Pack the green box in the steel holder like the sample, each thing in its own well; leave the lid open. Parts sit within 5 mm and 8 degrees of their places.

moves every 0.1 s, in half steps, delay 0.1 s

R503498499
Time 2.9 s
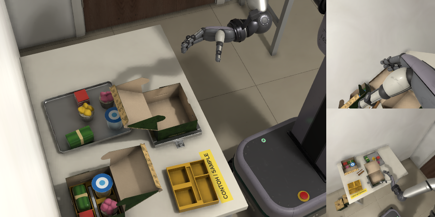C554 R539759482454509412411504546081t513490603i518589604m503590605r489590602e577711566

hold
Ri501500500r500491501
Rm501500500r500464495
Ri502500500m502500500r502447473
R501500498r502457456
Rr502481464
Rr501496482
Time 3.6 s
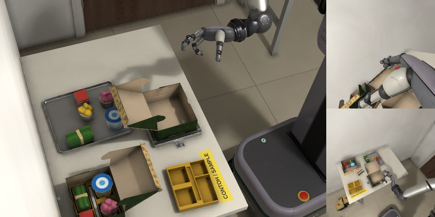C554 R539759482454509412411504546081t513490603i520589604m505590605r491534569e577711566

Rr500499494
Rt500501500i500499500m500499500r500501495
R503498492504500499500t500509501i500488501m500491500
R505498485513500500500t500512501i500485501m500488500r500501498
R506500477522500497500t500515501i500487500m500488500
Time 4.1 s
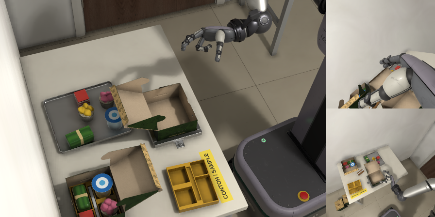C554 R539759481454511412411503546075t513495604i520581605m505584605r491534556e578710566

R508504469533502496500t500513500i500489500m500488500
R507506467540502495500t500512500i500488500m500488500
R508508465544502494500t500513500i500488500m500488500
R508510465545500492500i500495500m500489500
R508508465545500492500t500503500i500496500m500495500
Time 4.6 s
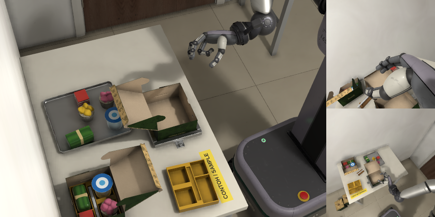C554 R540761475454534418412494547037t513515605i520562605m505565605r491534556e583703556

R507508467547498493500t500503500m500496500
R507510467546498495500t500508498i500494499m500496499r500500499
R508512465546496495500t500502500i500499500m500499500r500499500
R507514462546496495500i500501500
R506516458546492497500m500501500
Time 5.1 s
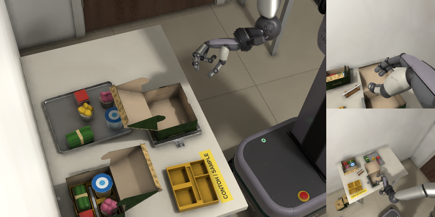C554 R541765469457562434411483542025t513521604i520558605m505559605r491534555e589697545

R508520452544490496500
R512530441540482501500r500501500
R514540429534476505500
R515552419529468508500
R515558412525464508500
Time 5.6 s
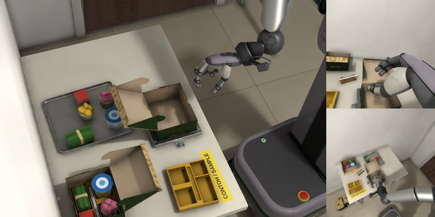C554 R543771457463579451407472525028t513519605i520560605m505560605r491534555e591699530

R515562414524464504500
R513560420527468501500
R511552436527476496500
R509540455523484495500
R505526472516490497500
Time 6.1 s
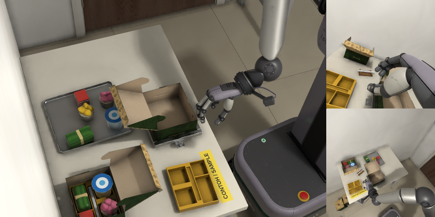C554 R546784441473587460405469497028t513519605i520560605m505560605r491534556e590707517

hold
R501504496
hold
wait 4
R502496501
hold
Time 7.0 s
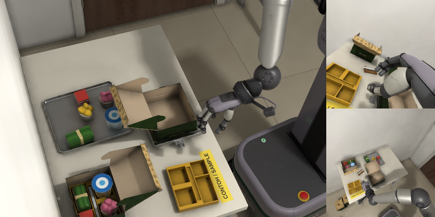C554 R546787439475590463405470493028t513519605i520560605m505560605r491534556e590709515

hold
hold
R503500499 B502500502
B511498512
B526496529
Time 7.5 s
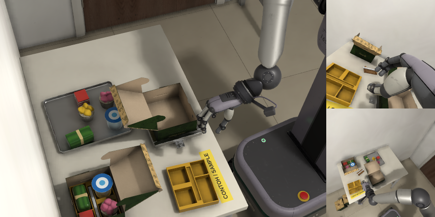C554 R547786438475589463405470492028t513519605i520560605m505560605r491534556e588708513

B538494542
B540494544
B532495535
B517497518
hold
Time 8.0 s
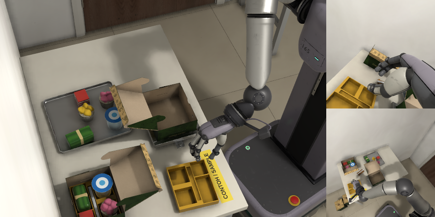C554 R541788416481590461407471479028t513519605i520560605m505560605r491534556e574708498

hold
hold
hold
hold
hold
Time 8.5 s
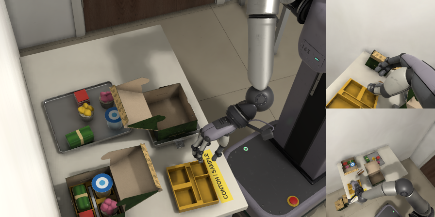C554 R542787416480590460407470480028t513519605i520560605m505560605r491534556e574709498

hold
R499516497501500496500
R494538492503498491500
R488570485506498481500
R486592480509496474500
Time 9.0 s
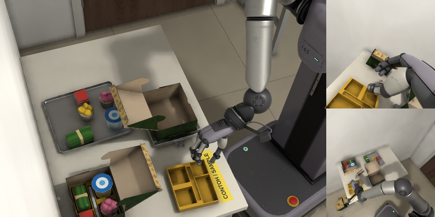C554 R542791416483591461406474479028t513519605i520560605m505560605r491534556e572712496

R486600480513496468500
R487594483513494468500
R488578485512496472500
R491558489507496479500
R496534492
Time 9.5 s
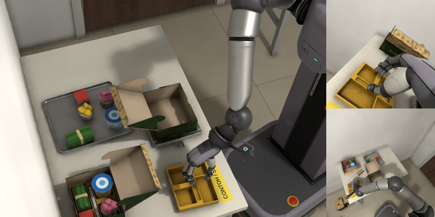C554 R539810412504595469403496475028t513519605i520560605m505560605r491534556e564726492

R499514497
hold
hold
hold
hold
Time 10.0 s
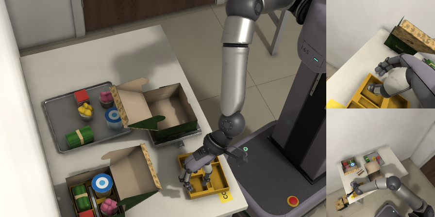C554 R538813411508595470403500474028t513519605i520560605m505560605r491534556e563728492

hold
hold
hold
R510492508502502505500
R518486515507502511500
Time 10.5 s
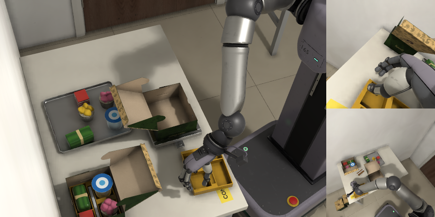C554 R539813412507595470403499474028t513519605i520560605m505560605r491534556e564727492

R528488524514502509500
R532496530521500505500
R529506527523500501500
R521510520520500498500
hold
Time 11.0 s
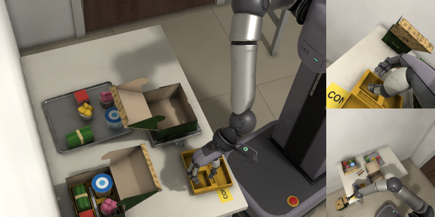C554 R544813417503598483403499475028t513519605i520560605m505560605r491534556e567724491

R507504504
hold
hold
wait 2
R510492514497500503500
R521488526494500506500
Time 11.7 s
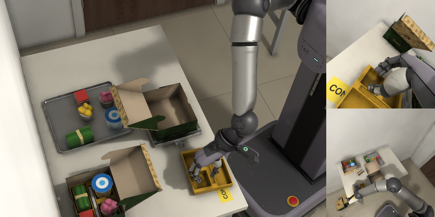C554 R545814418504599485403500475028t513519605i520560605m505560605r491534556e567724491

R529494533497500503500
R528504531503500499500
R518508521506500496500
hold
hold
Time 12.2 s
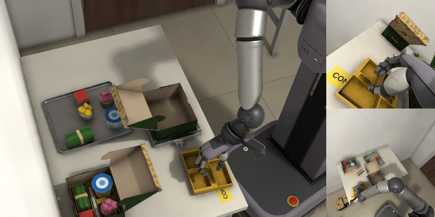C554 R549814423503599485403499475028t513519605i520560605m505560605r491534556e568720492

hold
hold
R503514499
R503532499
R503544499
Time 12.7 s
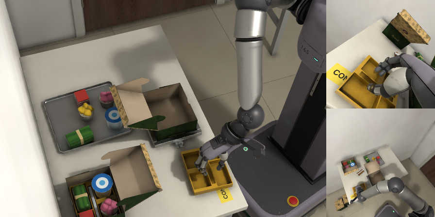C554 R549816424504599485403500475028t513519605i520560605m505560605r491534556e568721492

R503542499
R503528499
hold
hold
hold
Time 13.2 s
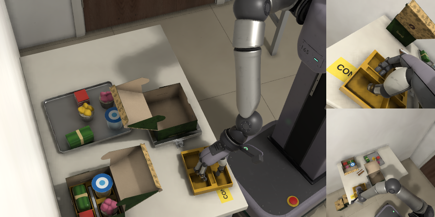C554 R549822423504599485403500475028t513519605i520560605m505560605r491534556e568725489

hold
Rt500506500i500495500m500496500
hold
Rt500506500i500495500m500496500
Rt500505500i500495500m500496500
R502500501t500505500i500495500m500496500
Rt500505500i500495500m500496500
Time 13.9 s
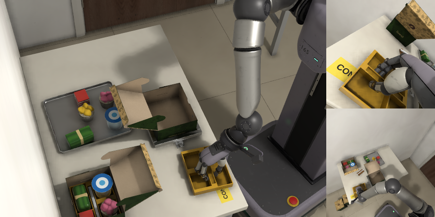C554 R549822423504599485403500475015t513526605i520553605m505554605r491534556e568725489

Rt500500499i500500499m500495500
Rt500504498i500497499m500499499
Rt501509497i499496499m500498499r500500498
Rt501514496i499494499m500497498
Ri499494498m500496498r500500497
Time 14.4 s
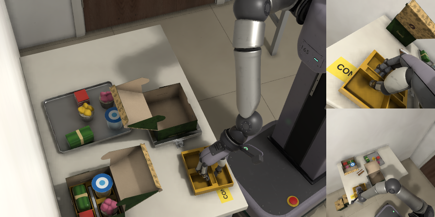C554 R550822423504599485403500475012t513528604i520552606m505553605r491534554e568725489

hold
Rr500500498
Rr500500498
Rr500500498
hold
R500494500r500500498
R502478501
R501458503
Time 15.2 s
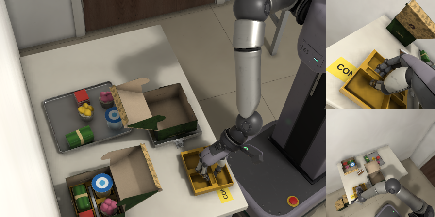C554 R549821423504599485403500474012t513528604i520552605m505553605r492534549e568725490

R502430518500498500500r500501498
R502408537
R501402566500496500500
R497410594
R488432614500496500500
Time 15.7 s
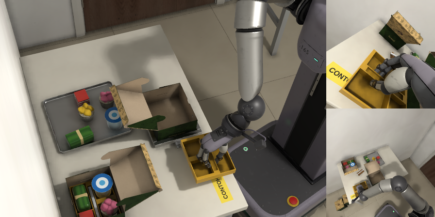C554 R549806431504599485404500473012t512528604i520552605m505553605r491535547e568710502

R475452627500496500500
R460476628500496500500
R446494625501496498500
R433510615501496498500
R426520599
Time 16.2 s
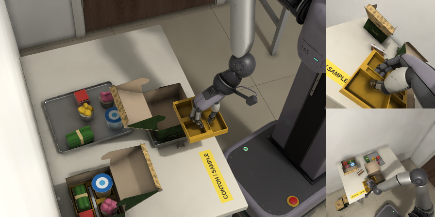C554 R541798457504599485405500470012t512528604i520552605m505553605r491535547e563702527

R432524574
R445522549502498501500
R466514526
Rt502511497i499493498m499495498r500501499
hold
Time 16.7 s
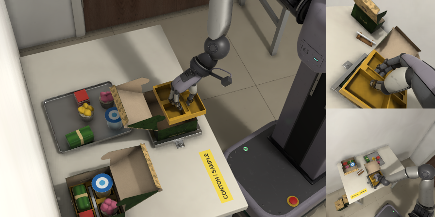C554 R529802470505599485405500469012t512528604i520552605m505553605r491535547e559705536

hold
hold
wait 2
R503498497
R504498495
hold
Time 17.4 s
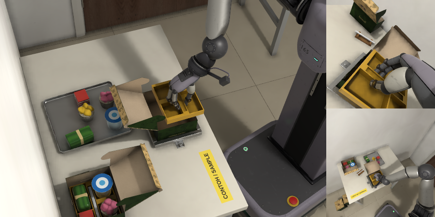C554 R529802470505599485405500469012t513528605i520552605m505553605r491536546e559705535

hold
hold
hold
R486502493
R470508488
R467524486
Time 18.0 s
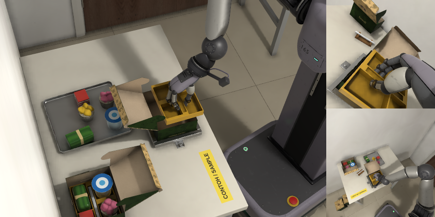C554 R527803469505599485405500469012t513528605i520552605m505553605r491536546e558706534

R476542490
R489554494
R496558499
R502560501
R503556499
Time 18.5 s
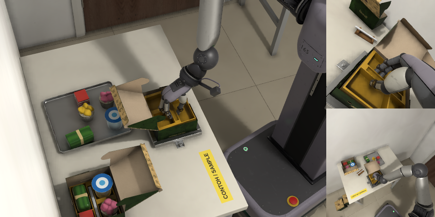C554 R523814468505599486405500469012t513528605i520552606m505553605r491536546e552714531

R503548499
R504536499
R504522501
hold
hold
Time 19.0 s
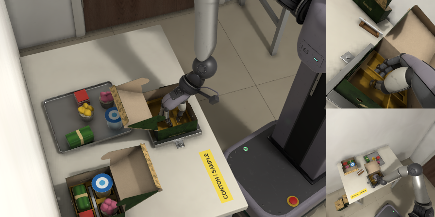C554 R524821468505599485405500469012t513528605i520551605m505552604r491536546e548720529

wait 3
Rt501506498i499497499m500498499
Rt500501500i500500501m500499500
Rt500499500i500502500m500502500
Rt500498500i500503500m500503500
Rt500496500i500504499m500504500
Ri500504500m500504500
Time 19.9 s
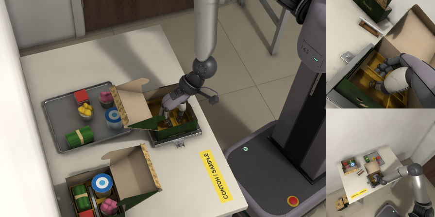C554 R524821468505599485405500469018t513525605i520555606m505555604r491536546e548720529

Rt500496500i500503500m500501501r500499504
Rr500498505
Rm501500501r500498506
Rr500499505
R503490499r500500504
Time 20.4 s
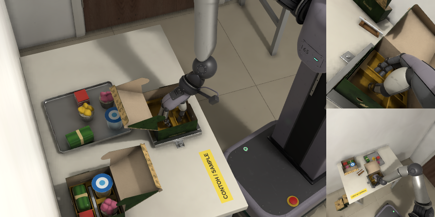C554 R524821468505599485405500469024t513521605i520558606m505557606r492534553e548720529

R503476499
R503454499
R504436499
R506430500
R508436501e533454515
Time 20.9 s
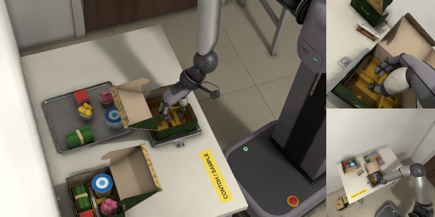C554 R524812468505599485405500469024t513521605i520558606m506557606r492534555e553712531

R506454500
R504474499
hold
hold
hold
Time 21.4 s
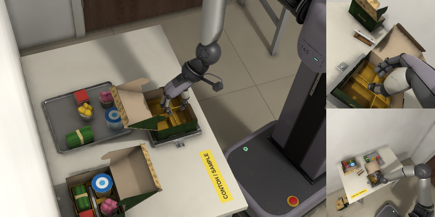C554 R525806468505599485405500469024t513521605i520558606m506557606r492534555e556708532

hold
Rt500497500i499504501m499497498
Rt500488501i498515502m499486488
Rt500477500i496524500m499482474
Rt500473498i496525497m500485466
Rt500480497i495517496m501493471
Rt500489498i496508498m501498486
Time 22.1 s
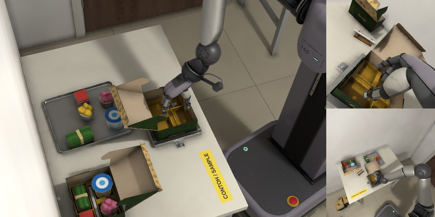C554 R525806468505599485405500469051t512497605i516584605m505537574r492534555e556708532

Rm500499495
Rm500500497
hold
R504496499t500508501i499496501
R517486493504498506500t500512501i500489501
R530474485508494513500t500514501i500486501
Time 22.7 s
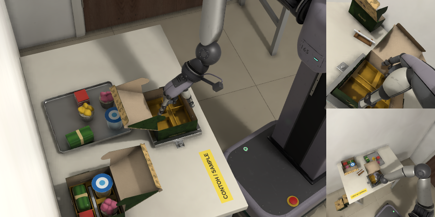C554 R525806468505599485405500469055t513494604i512586605m505536563r492534555e557708532

R545466469514488522500t500512500i500487500
R550464454520486528500t500512500i500488500
R546472440523482531500t500513500i500487500
R535484429526482534500t500512500i500488500
R521498427529482533500t500509500i500490500
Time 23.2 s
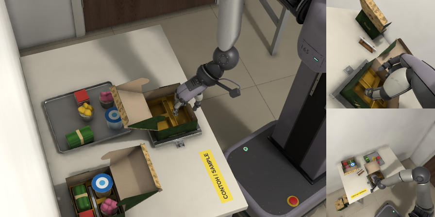C554 R533800460488599497409488459024t513514605i513564605m505536563r492534555e567702518

R508510427529482533500t500507500i500495500
R499518430529482531500t500503500i500497500
R492524432529480531500t500501499i500497499
R484528435531482532500t501510497i502488497m500500498r500500499e517554421
R478532435532482530500t500505499i500496499m500500499r500499500e495568435
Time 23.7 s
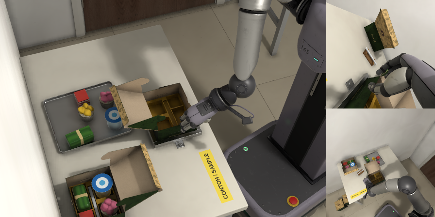C554 R532803446464592515420478444012t513522604i513556605m505536562r492534555e574709497

R469536436532484530500t501511498i501491498m500500498r500500498e476582445
R459540435533484528500t500496502i499506502m500500501r500500501e465594454
R445546432530486525500e455608465
R428550433523490519500t499493501e455618470
R410550442513494511500e464614477
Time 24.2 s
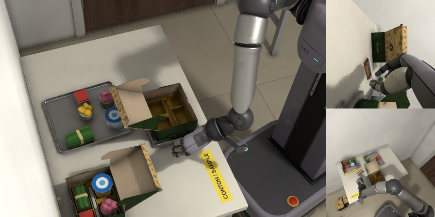C554 R523811432444577530432478430008t513525605i513555605m505536562r492534555e567730488

R400544453e474604485
R409532469501498503500
R427518484
R456506493
R479500499
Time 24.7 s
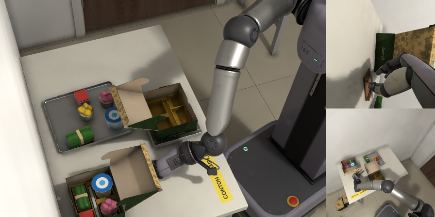C554 R505818424441574533434480428011t513523604i513556606m505536562r492534556e563746486

hold
hold
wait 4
R501498503
hold
hold
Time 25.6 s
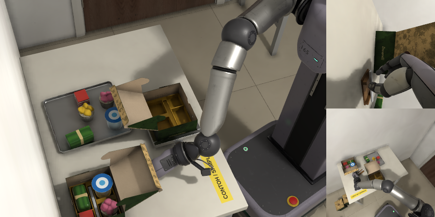C554 R503818424441574533434479428011t513523604i513556606m505536562r492534556e563746486

hold
R496502507
R487506514
R480508521
R477510524
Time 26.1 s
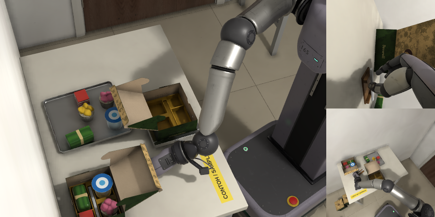C554 R501819426441574532434479428011t513523604i513556606m505536562r492534556e562747487

R478510522
R480510521
hold
R495502509
hold
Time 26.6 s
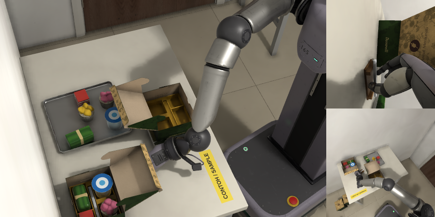C554 R497821429441574532434479428011t513523604i513556606m505536562r492534556e560747488

hold
hold
Rt500503501i500495500
R503498499t500504501
Rt500505500i500494500
Rt500506500i500494500
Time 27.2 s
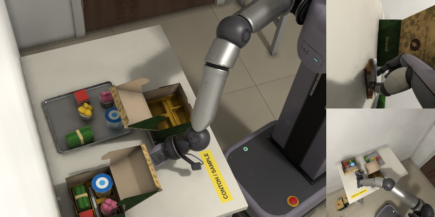C554 R497821429441574532434479428006t513525605i513552606m505536562r492534556e560747488

Rt500506500i501494500
Rt500505500i501493500
Rt500502499i500496499
Rt501506498i501493497m500500499r500500499
Rt501507497i501494497m500500497r500500497
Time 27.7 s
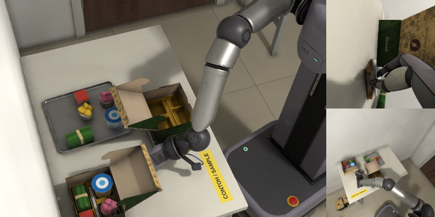C554 R497821429441574532434479428000t512528605i514546606m505536562r492534556e560747488

Ri501497498
Ri501497498m500500497
Rt501508498m500500497r500500498
hold
hold
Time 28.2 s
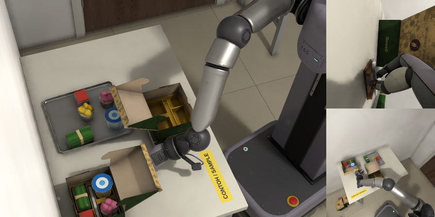C554 R497821429441574532434479428000t512528605i514544606m505536557r492534552e560747488

R513492506m500501499r500501498
R525486513
R542480514
R558480509500502500500
R580476494501506498500
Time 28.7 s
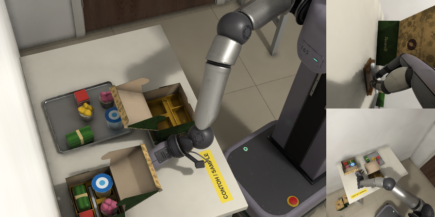C554 R502819431441574532434479428000t512528605i514544606m505537556r491535550e561741489

R601472482502510494500
R617464481503514492500
R622454489501518490500t503508498i500498499
R612442513502520488500
R595430539502520488500
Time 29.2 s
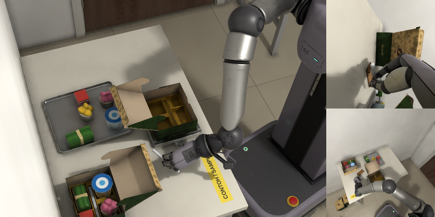C554 R524813429448576538427483434000t513528605i514544606m505537556r491535550e568732486

R558426571501520485500
R523430599501522485500
R488446616501522485500
R464466623500522487500
R450490622498522487500
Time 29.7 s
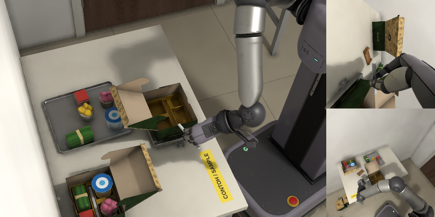C554 R532799446461581545417491445000t514528605i514544606m505537556r491535550e565716500

R445514617500520487500
R452544604499518489500
R464568585499516491500
R480572559500512494500
R492562535499508496500t500509498i500498499
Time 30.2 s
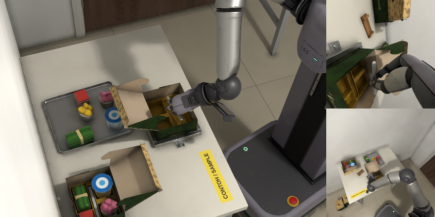C554 R522806469475584548410497457000t514528605i514544606m505537556r491535550e557716511

R499538516
hold
hold
hold
hold
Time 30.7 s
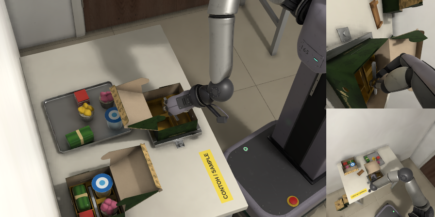C554 R522813472477584549409498460000t513528605i514544606m505537556r491535550e555719511

R503504499503502499500
R503512499
R501518498
R501518498504502501500
R501518498
R503516499504504501500
